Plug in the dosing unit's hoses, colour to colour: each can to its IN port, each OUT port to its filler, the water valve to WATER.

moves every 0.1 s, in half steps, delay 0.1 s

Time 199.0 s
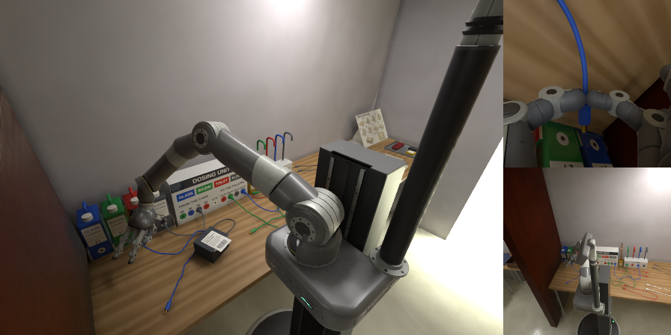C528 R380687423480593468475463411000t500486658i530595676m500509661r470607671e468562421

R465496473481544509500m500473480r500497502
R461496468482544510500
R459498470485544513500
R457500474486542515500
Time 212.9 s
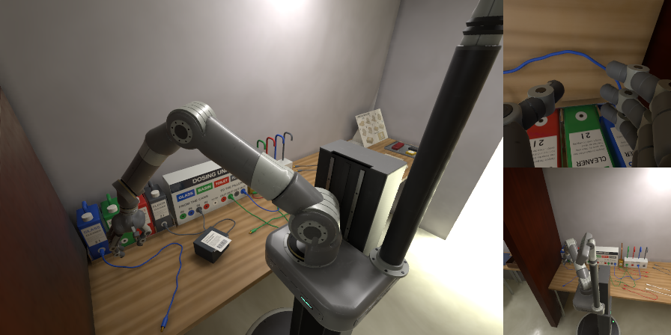C528 R375673412475597497423478440044t500459676i530530678m500527678r470530678e463542390

R510496496
hold
hold
hold
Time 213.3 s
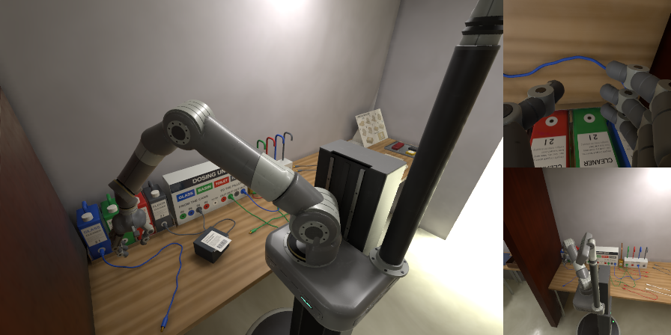C528 R379672412482598500420485441044t500459676i530530678m500527678r470530678e463540385

R499498499
R501500499501504499500t500497492i500553501m500514491r500554501
R507502493501516499500t500502487i500594479m500508482r500594479
R512502484500530500500t500505483
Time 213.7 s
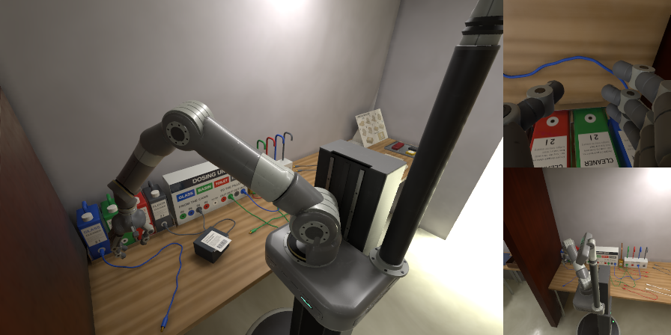C528 R379672412483598501420486442046t500459675i530539680m500528677r470539680e462540384

R520502477500548500500t500508487m500497490
R526506472500560497500m500499497
R527506467500566497500m500496499
R527506467501570499500t500502500
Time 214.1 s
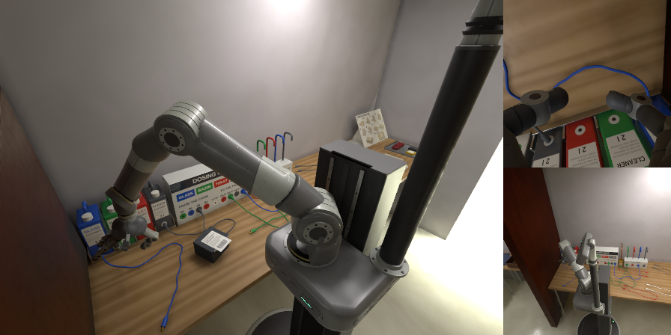C528 R384673406485599507403487479040t500468657i530624658m500532660r470623658e462538374

R529506469501572499500t500496508i500499501m500493498r500499501
R530506468500572497500t500492507i500501500m500499500r500501500
R529506466500570497500t500501499
R529506466500570497500t500503496e498520426
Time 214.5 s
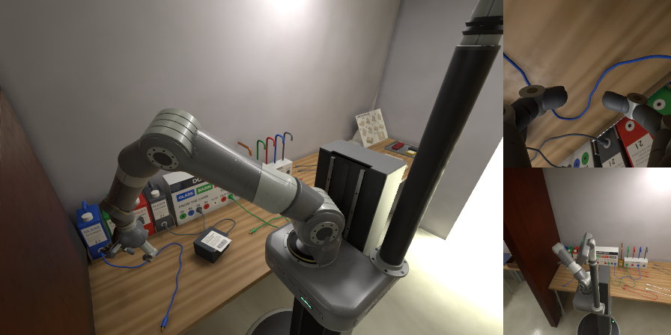C528 R390674400491599513405488528039t500465662i530624657m500527659r470624658e461539357

R529508466499570499500e498522432
R529508466499570499500
R529506469499570499500
R529506469499570499500t500501500
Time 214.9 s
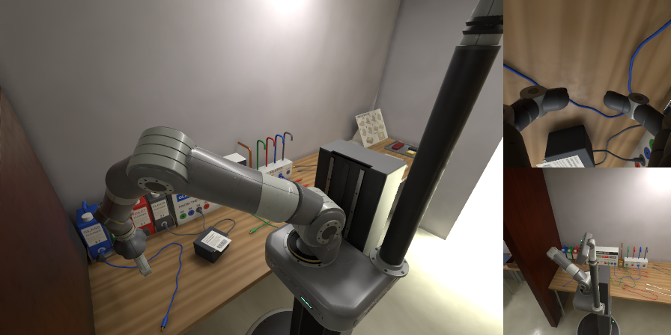C528 R397676392501599515439489578038t500467658i530624658m500529660r470625657e461543342

R530506468499570499500
R530508468499570499500
R530508468499570499500
R529506466497570500500
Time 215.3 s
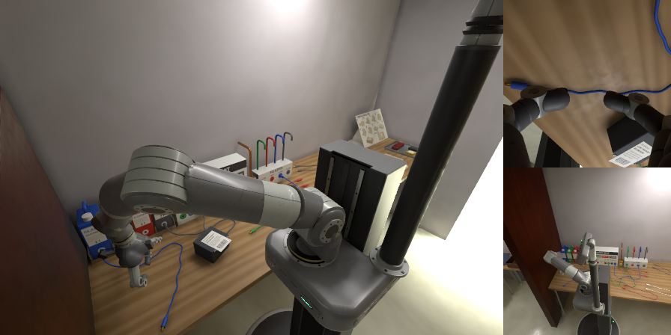C528 R404677385509599511489490599038t500468658i530624658m500529660r470625657e462547332

R529506466499570501500
R529506469500570500500
R529506469499570499500
R530508468497570500500
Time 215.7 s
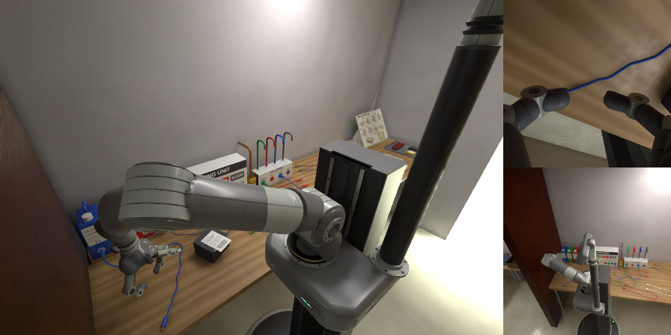C528 R411678377512599505543491590038t500468658i530624658m500529660r470625657e464550325

R529506466499570501500
R529506466499570501500
R530506468499570501500
R530506468500570500500
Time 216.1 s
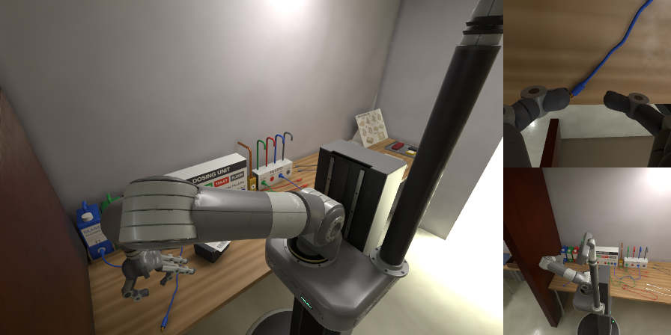C528 R417680369511599496584492553038t500468658i530624658m500529660r470625657e467552318

R529506469500570500500e524518455
R526514469500566503500e522522456
R523534474501554501500
R516550482500538500500
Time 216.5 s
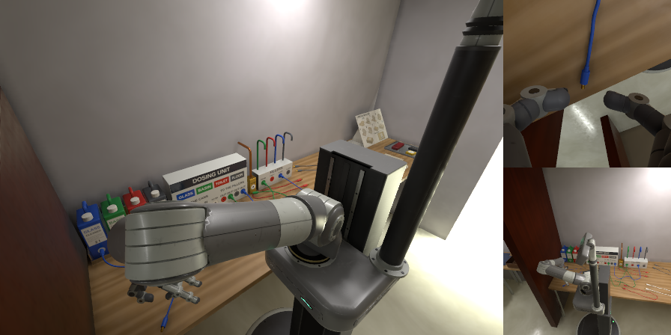C528 R424683362506599492600494504038t500468658i530624658m500529660r470625657e472556308

R508552490499518499500
R501542499
R500520500
hold
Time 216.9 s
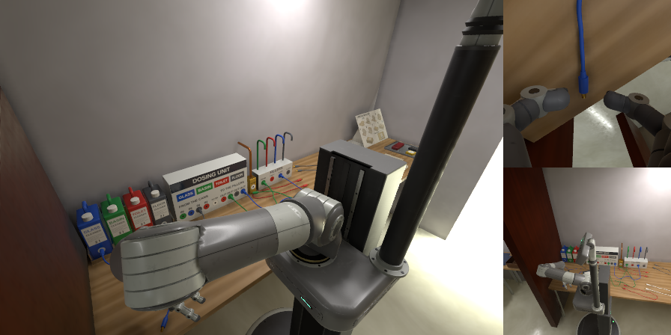C528 R425693361506599491599493491038t500468658i530624658m500529660r470625657e470564305

R500498500
hold
hold
R500520500500498503500t500502500m500499500
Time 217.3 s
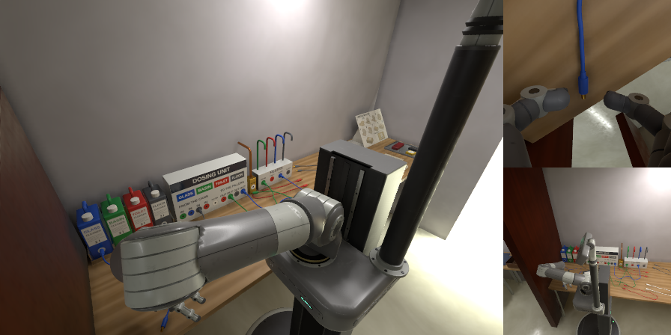C528 R425693361506599491599493491038t500468658i530624658m500529660r470625657e470564305

R499538501500494503500t500505500m500495500
R500544503500492500500
R500542503500494500500t500504500m500495500
R499536501t500503500m500495500
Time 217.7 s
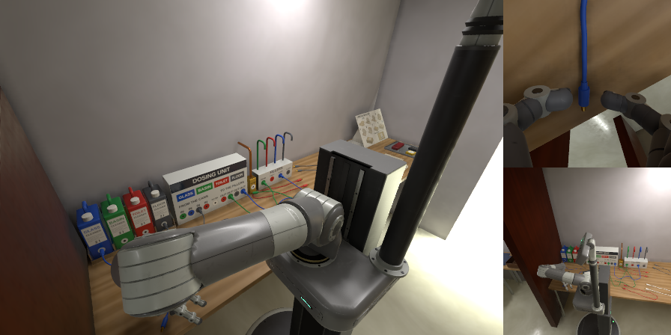C528 R425701361506599491600494496030t500472658i530624658m500525660r470625657e467568306

R500530500499498501500t500503500m500495500
R500516500m500495500
Rt500504499m500495500
R501500499m500495500
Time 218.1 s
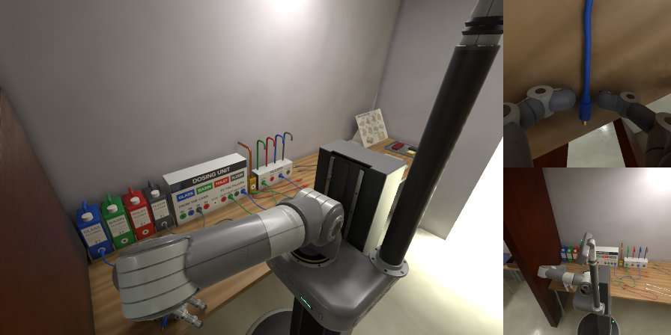C528 R425706361505599490600494497022t500475658i530624658m500520660r470625657e465573307

Rt500504500m500495500
Rt500504500m500495500
Rt500504500m500495500
Rt500504500m500495500
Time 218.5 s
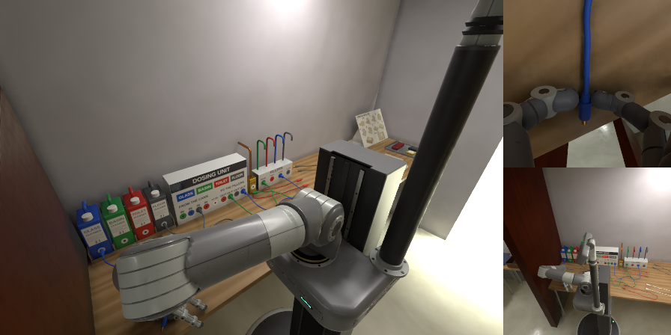C528 R425706361505599490600494497012t500479658i530624658m500514660r470625657e465573307

Rt500505500m500495500
Rt500500499m500499500
Rt500504497i500499501m500494496r500497503
Rt500506496i500494505m500491494r500493506
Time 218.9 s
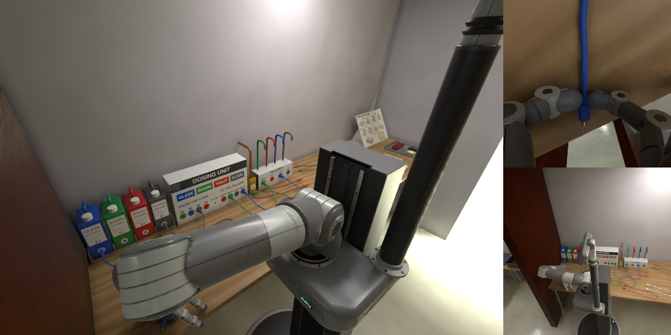C528 R425706361505599490600494497006t500481658i530624658m500511660r470625657e465573307

Rt500506497i500490508m500491495r500493506
Rr500492506
Rt500505498i500492506m500492496r500492506
R500496500t500506497i500492505m500490495r500492506
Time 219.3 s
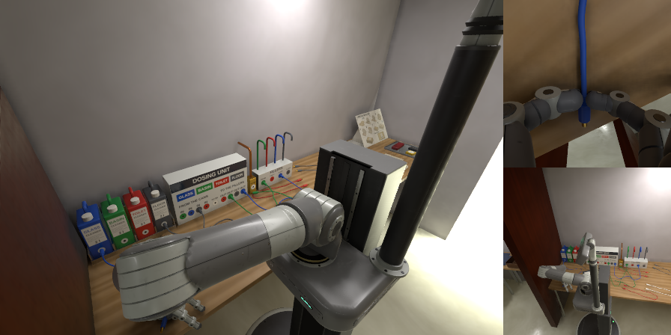C528 R425706361505599490600494497002t500483657i530615665m500509659r470616664e465573307

R500474500t500508496i500492505m500487493r500492505
R500450500t500510495i500492505m500485491r500492505
R500430506500496500500t500508496i500492505m500488494r500492505
R498420515501488499500t500509496i500492505m500487493r500492505
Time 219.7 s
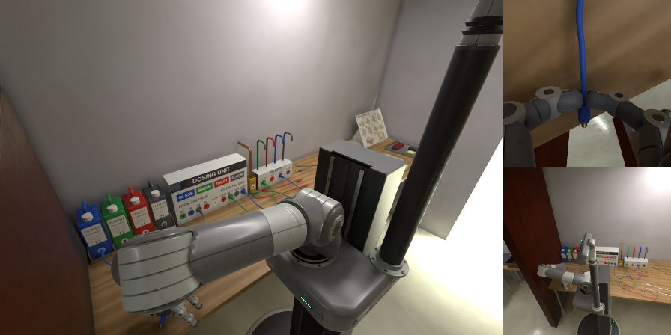C528 R425700361505599490600495497001t500483657i530607670m500508659r470608670e467568307

R497434535501472499500t500510495m500485491r500493504
R493454552500458500500t500508496i500498501m500488493r500498501
R490468563500452500500t500506497i500503498m500491495r500502498
R490476563501450499500t500504499i500506496m500495498r500506496
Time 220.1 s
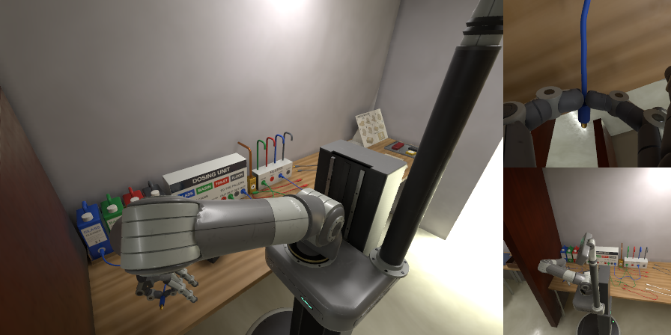C528 R424685370507599493597495522001t500484658i530600675m500508659r470600674e468557312

R491478562501450499500t500503499i500510494r500510494
R491478562500450500500i500511493r500511493
R490478563500450500500t500504498i500509494r500509494
R491478565501450499500i500507495r500506495e486486542
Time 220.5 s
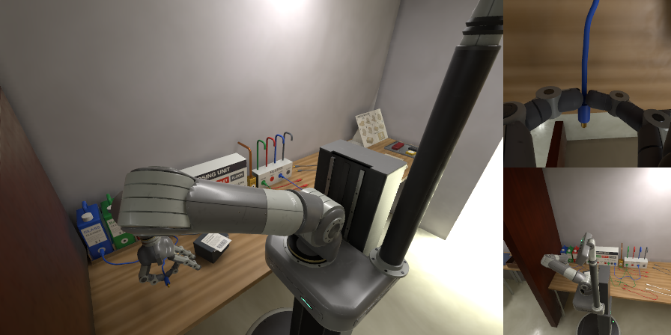C528 R422680384510599496581494558002t500483658i530610668m500508660r470611668e464552323

R491478562503450500500e491486541
R491478562501450501500i500503498r500503498e492482545
R492478563500450500500
R490478563500450500500
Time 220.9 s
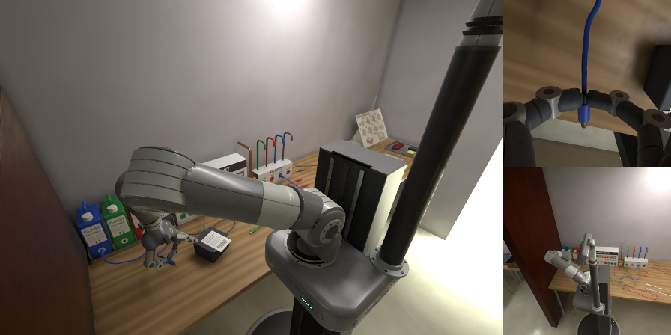C528 R420675398510599501553494585002t500483658i530616664m500508660r470616664e461548334

R491478562503450500500
R491476562503450500500
R491478562501450501500
R490478563501450501500
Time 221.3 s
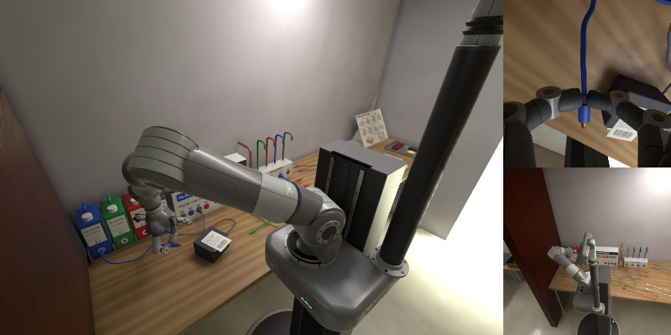C528 R417670412509599506515493599002t500483658i530617664m500508660r470616663e460543345

R494478559500450500500
R497476556500450500500
R503476548500450500500
R511476536500450500500
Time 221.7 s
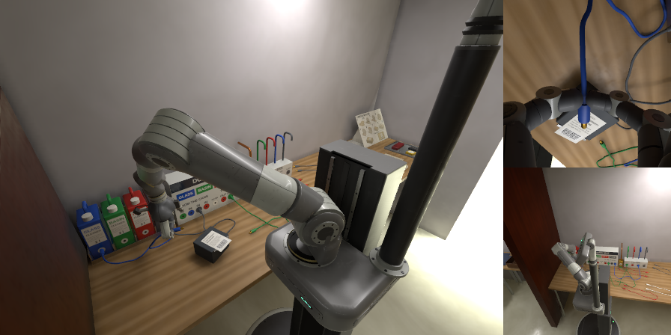C528 R416666424507599508481493598002t500483658i530617664m500508660r470616664e461539356

R520476525497450500500
R529474517496450498500
R533474513496450496500
R533476510496450496500
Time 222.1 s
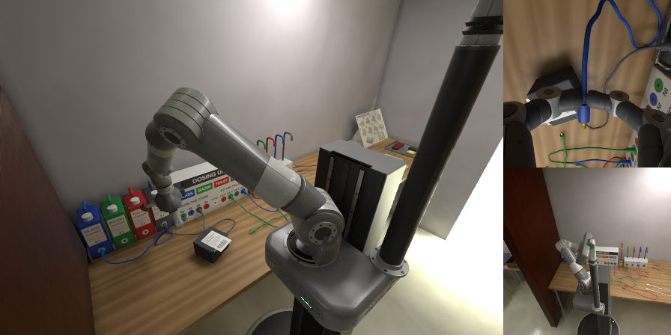C528 R421659431504600508440496580002t500483658i530617664m500508660r470616664e467531365

R532476509496450496500
R535476509496452496500
R533478510497452494500
R530486513497450494500
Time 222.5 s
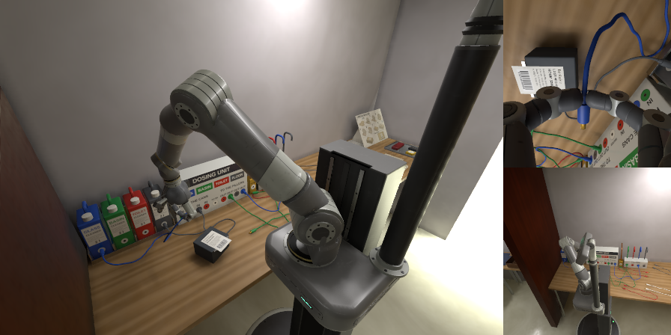C528 R429654433504600507414500551002t500483658i530617664m500508660r470616664e475523370

R523506522497450494500
R517528533497450494500
R509552543500450494500
R504568550500450494500
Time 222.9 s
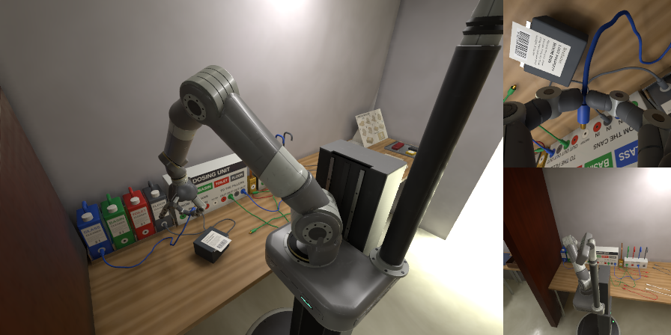C528 R433658439506600508401505514002t500483658i530617664m500508660r470616664e478521377

R501574552500450494500
R500576554502450496500
R501576552502450496500
R501574552503450497500
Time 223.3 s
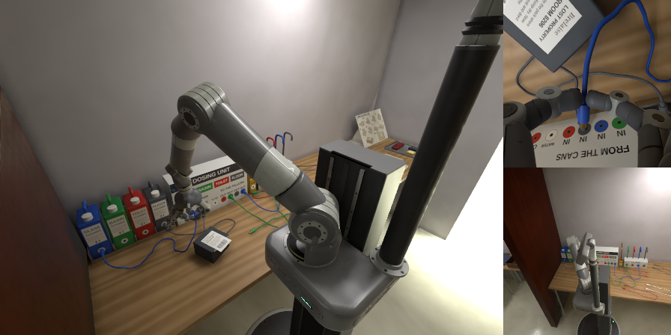C528 R434674451507599510404510475002t500483658i530617664m500508660r470616664e471531390

R500572554503450497500
R496570555503456497500
R487558555504468499500
R476544551503482500500
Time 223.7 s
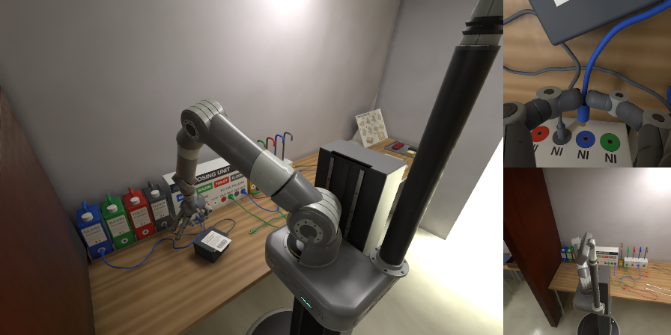C528 R433689462506599513417513445002t500483658i530617664m500508660r470616664e468543403

R472530544501492501500
R477520537
R486510521
hold
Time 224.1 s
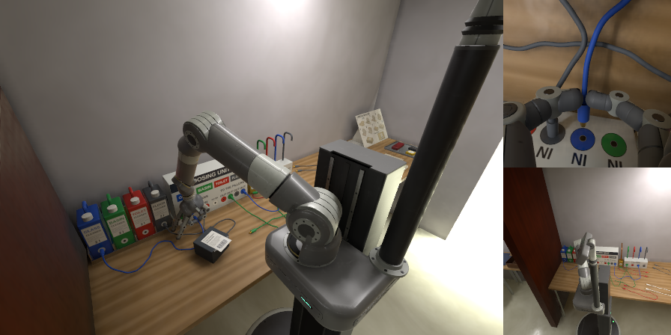C528 R428697472506599515423514438002t500483658i530617664m500508660r470616664e465554411

Ri500498501r500498501
Rr500498502
Ri500498501r500498502
Ri500499501
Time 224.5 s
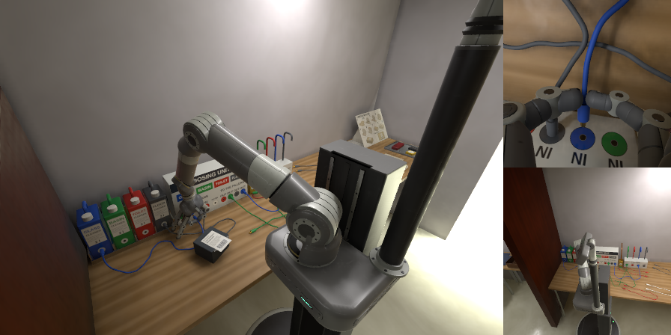C528 R428697472505599515422513438002t500483658i530615665m500508660r470615665e465554411

R495494507499498499500e494506497
R488488516497494497500e496510501
R486492518499494499500e500510508
R489498515r500501499e500510508
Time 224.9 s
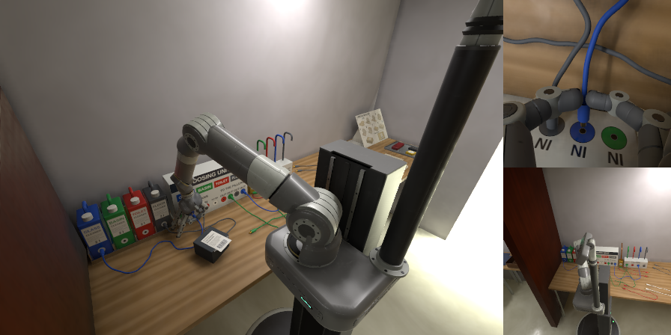C528 R426695475506599514424514436002t500483658i530613666m500508660r470614666e465555411

R489502515500500500500i500502498e498514507
R489504512i500503498e498514507
R492502510i500504497r500501499
Rr500501499
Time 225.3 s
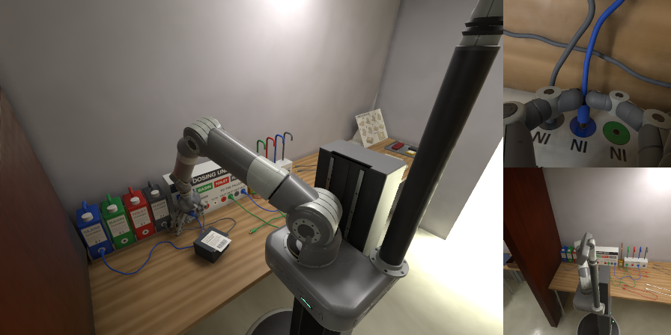C528 R424696477506599514425514435002t500483658i530613666m500508660r470615665e464558413

Rr500502499
hold
hold
R494496503501500501500i500503498r500502498
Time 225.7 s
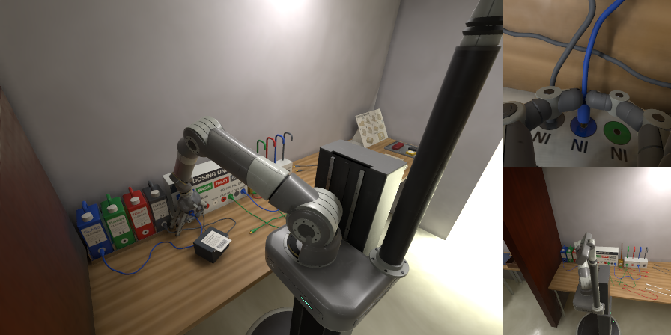C528 R424696477506599514425514435002t500483658i530614666m500509660r470618663e464558413

R490496504503498503500r500503497
R487494504504498504500i500503498
R486494505505500506500
R485492508505500506500
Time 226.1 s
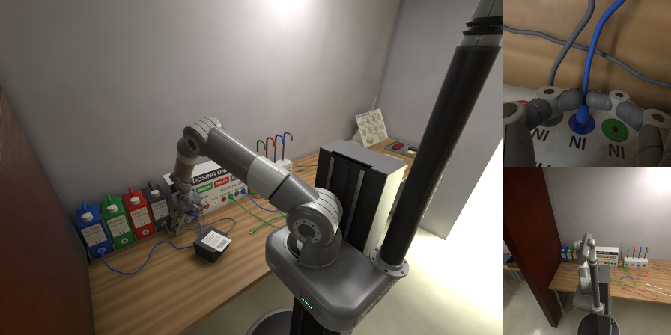C528 R423696478504599517426514435002t500483659i530615665m500508660r470616665e464558412

R485490511504498504500
R481490515
R476488519503500503500
R473486521504498504500
